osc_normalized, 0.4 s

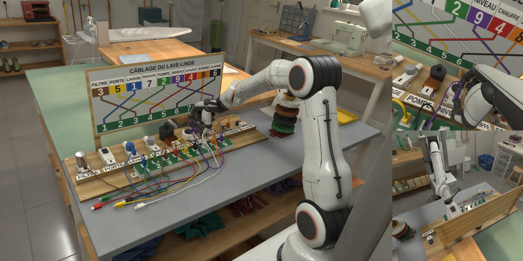R 735 -62 61, 7 24 -97, 99 -10 5, 2, tips 22 47 155, 29 77 158, 9 64 89, -15 62 79, -32 59 72. Base. Camera -167 578 727, 70 -50 -51, -55 -83 6

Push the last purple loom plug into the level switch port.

[0.034, 0.014, -0.076, 0.004, 0.000, -0.015, 1.00, 0.002, 0.002, -0.006, 0.002, 0.004, -0.004, 0.000, 0.006, -0.007, 0.000, 0.000, 0.000, -0.005, 0.007, -0.009, 0.000, 0.000, 0.000]
